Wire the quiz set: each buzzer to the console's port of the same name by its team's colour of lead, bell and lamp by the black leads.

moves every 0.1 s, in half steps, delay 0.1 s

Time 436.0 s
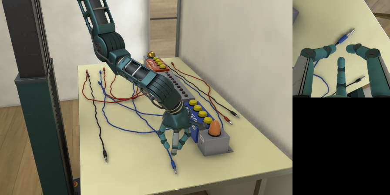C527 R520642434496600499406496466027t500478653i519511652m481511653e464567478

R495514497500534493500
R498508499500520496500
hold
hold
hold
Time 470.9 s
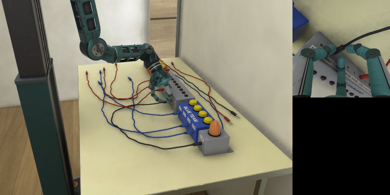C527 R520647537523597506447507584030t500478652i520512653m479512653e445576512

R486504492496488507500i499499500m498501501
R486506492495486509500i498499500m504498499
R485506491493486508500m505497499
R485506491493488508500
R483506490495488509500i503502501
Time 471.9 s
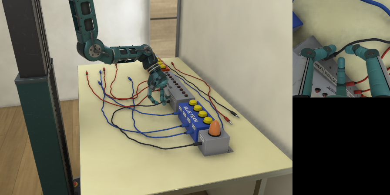C527 R515649535513599503432506573026t500478652i517510652m481511653e443576510

Rt500503500i501501502m503498500
Rt500505500i497498501m505497500
Ri496498500
Rt500505500i495497500m505497500
R501500498t500505500i495497500m505497500
Rt500505500i495497500m505497500
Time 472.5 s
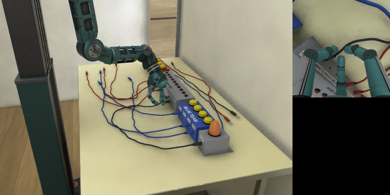C527 R514649534512599503432506573015t500484652i514508653m486508653e442576510

Rt500505500i494496499m505497500
Rt500501499m505497499
Rt500500499i496498498m505497499
Rm505497499
Rm505497500
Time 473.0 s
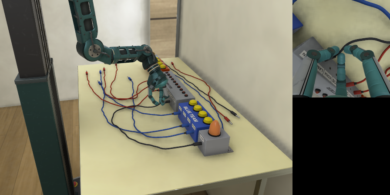C527 R514649534512599503432506573009t500485653i514508654m493504653e442576510

Rm505497499
Rt500507497i488493494m508495495
Rt500519490i474485483m522487483
Rt500528482i464479470m532481469
Rt500530480i465480468m535480465
Ri468482470
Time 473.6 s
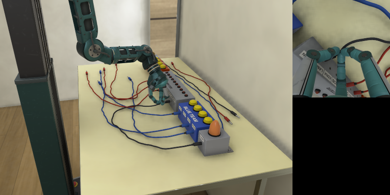C527 R514649534512599503432506573000t500488651i506503651m496502652e442576510

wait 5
R506500501
R513498505
R521496508
R529494510
R535494512
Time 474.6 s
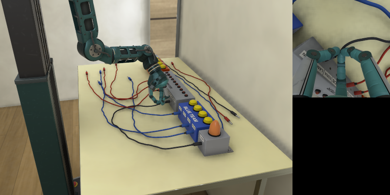C527 R515649534511599502432506574000t500488651i506504651m496502652e444576511

R538492514
R542492516
R544492517
hold
hold
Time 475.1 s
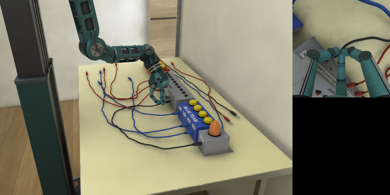C527 R515649534509600501432505574000t500488651i506504651m496502652e446576512

R537494513
R532496509
R524498507
R519498504
R519498504
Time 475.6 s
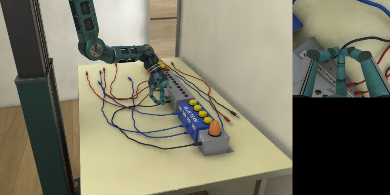C527 R515649534511599502433506574000t500488651i506503651m496502652e444576511

hold
hold
R524494510
R529490515
R534488518
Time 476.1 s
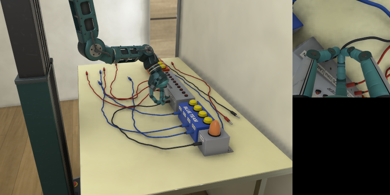C527 R515649534511599502433506574000t500488651i506503651m496502652e445576511

R538488518
R537490515
R536490514
hold
hold
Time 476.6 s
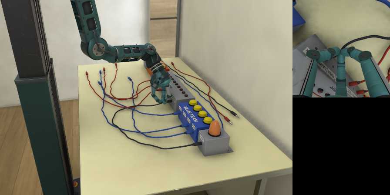C527 R517649535510599502432506574000t500488651i506503651m496503652e447575513

hold
R523494509
R514498504
R509500501
R504502498
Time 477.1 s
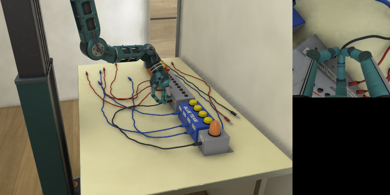C527 R517649535512599503432506574000t500488651i506503650m496502652e445576512

R504502498i469482471
hold
R503500499
hold
Rt500527482m533481467
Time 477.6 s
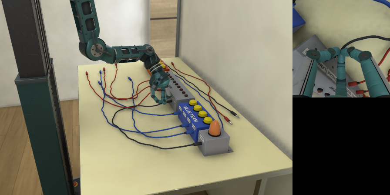C527 R517649535512599503432506573000t500488651i506503650m496502652e445576511

R504502500499500502500t500520488i478487481m524486478
R502502501t500504496i497498495m503498493
Rt500492501i511506502m488507500
R498500499t500490502i514508503m485509501
R494496499t500490502i516509504m485509502
R484490493t500495501i514508503m493504501
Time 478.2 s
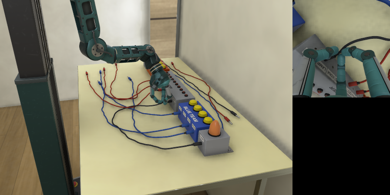C527 R517649535512599503432506573018t500480652i513508651m485509652e445576511

R474470489500504500500t500499500i510506502
R464450483496508500500t500501500m501499500
R457428470492518498500i500500501
R457418456488528497500t500501500i496497500
R469426447484536495500i494497499
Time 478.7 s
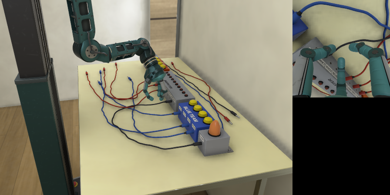C527 R509637530514599498440510579032t500478653i524514654m481511652e437576506

R484442444483540497500
R495462453482538499500
R502476466486530501500
R504490481490518501500
hold
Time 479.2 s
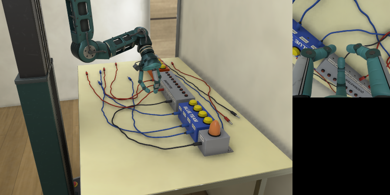C527 R506625518512597481466522591027t500478653i519511653m481511652e439576508

hold
R498500499
hold
B496500506
B490500516
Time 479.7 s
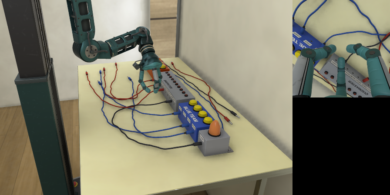C527 R506625518512597480467523592027t500478653i519511653m481511652e439576508

B483500529
R495498501 B476499540
B470499551
B464498560
R497498501 B459497567
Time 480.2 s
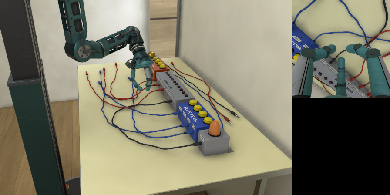C527 R492625526514597481455523586027t500478653i519511653m481511652e425576507

B455497574
B453497577
B452496580
B451496581
B451496579
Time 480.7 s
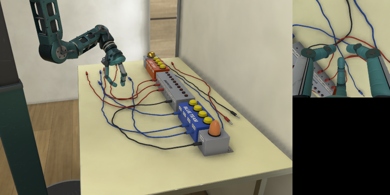C527 R463625537519597485435523573027t500478653i519511653m481511652e406576502

B453497575
B456497572
B460497567
B464497559
B470498548
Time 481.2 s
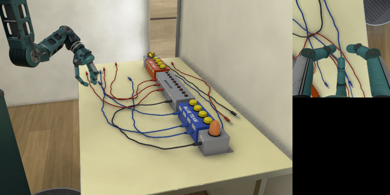C527 R430625539522597491418523552027t500478653i519511653m481511652e384576490

B476499537
R504502500 B483499527
B490499517
B498499508
R503500502 B508499511
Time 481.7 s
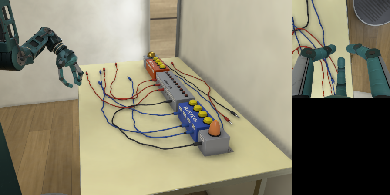C527 R414625536523597494412523541027t500478653i519511653m481511652e375576482

B519500523
R501502505500500500500 B530500540
B539501553
B547502564
B554503573
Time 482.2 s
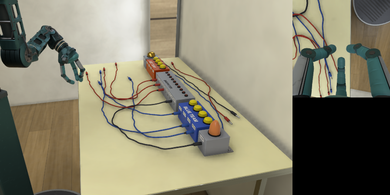C527 R413625553523597497408523532027t500478653i519511653m481511652e380576498

B559504579
B562505583
B564506584
R497500501 B563506581
B561505576
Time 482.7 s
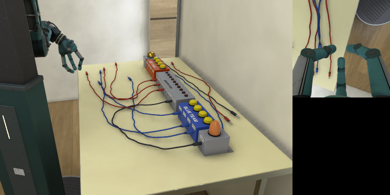C527 R402625588523597503403523507027t500478653i519511653m481511652e384576523

B556505569
B550504561
B541503551
B532502537
B522502525
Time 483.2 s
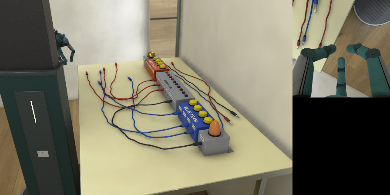C527 R381625621522597508404523482027t500478653i519511653m481511652e381576555

R503498495 B511502511
B503501500
B501501492
B502501485
B504501477
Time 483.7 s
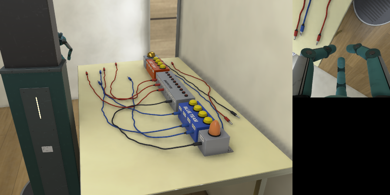C527 R380625625522597509405523481027t500478653i519511653m481511652e380576558

B506501469
B509501462
R502500501 B510501454
B511501447
R503500499 B511501441
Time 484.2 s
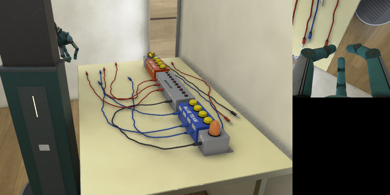C527 R391625629523597506403523493027t500478653i519511653m481511652e383576562

B513501435
B514500429
B516500422
R502500501 B516500417
B517500414
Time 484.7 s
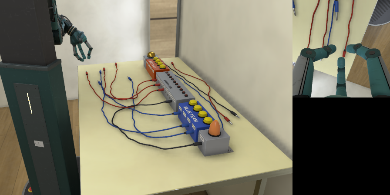C527 R412625631524597501404523515027t500478653i519511653m481511652e390576568

B517500410
B518499407
B519499405
B519499405
B519499404
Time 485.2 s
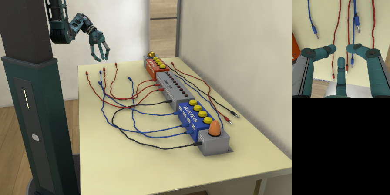C527 R440625626523597494413523543027t500478653i519511653m481511652e399576573

B519499404
B519499405
B518499407
B518499409
B517499413
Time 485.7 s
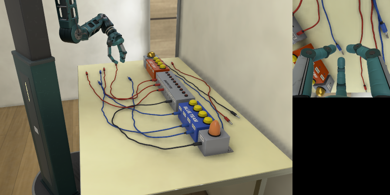C527 R465625613520597487431523568027t500478653i519511653m481511652e410576575

B517499417
B516499422
B515499427
B513499432
B512499440
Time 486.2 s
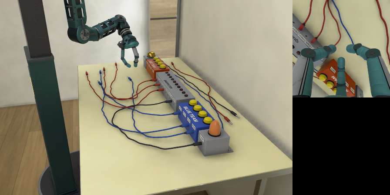C527 R482625598516597483449523583027t500478653i519511653m481511652e418576575

B511499447
B510500454
R499500502 B508500461
B507500469
B505500477
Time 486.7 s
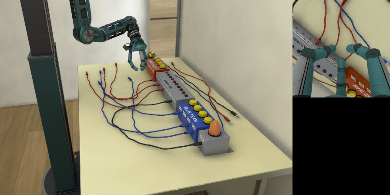C527 R491625584512597480466523591027t500478653i519511653m481511652e425576573

B503500486
R499500502 B502500494
hold
hold
hold
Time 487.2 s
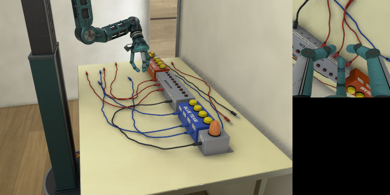C527 R493625581512597479470523592027t500478653i519511653m481511652e426576572

R483488518503490499500 B500500500
R461478538504478500500
R438486561508464502500
R422504580510456503500
R414516591509452505500
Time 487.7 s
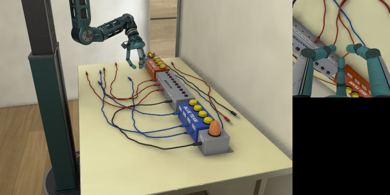C527 R486622588514598484457521588027t500478653i519511653m481511652e422576569

R412522594506452506500
R411526596507452509500
R412528594506450510500
R411526596506450510500
R411526596504450509500
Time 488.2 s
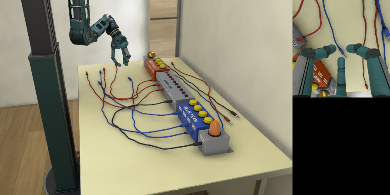C527 R463627613514599495422514562027t500478653i519511653m481511652e423575563

R410528597504448509500
R410528597503446511500
R411528596500446512500
R414530593498446511500
R423532582499450509500
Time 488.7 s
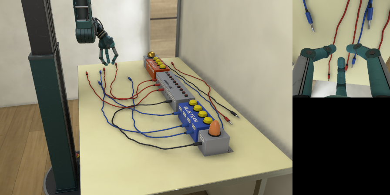C527 R440635637507600501402507520027t500478653i519511653m481511652e425576574

R436534569499456509500
R453534549498464508500
R470532531497472505500
R486522515
R495508504502496501500
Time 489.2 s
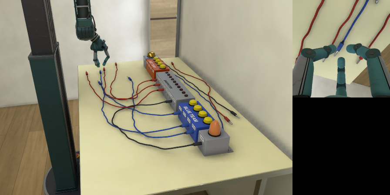C527 R424644653501600499402500481027t500478653i519511653m481511652e422575587

hold
hold
R496524500
R494546499
R494548499
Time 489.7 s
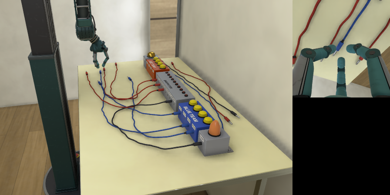C527 R423648653500600500402500481027t500478653i519511653m481511652e421574588

R497538501
R500526500
R500516500
R500508500
hold
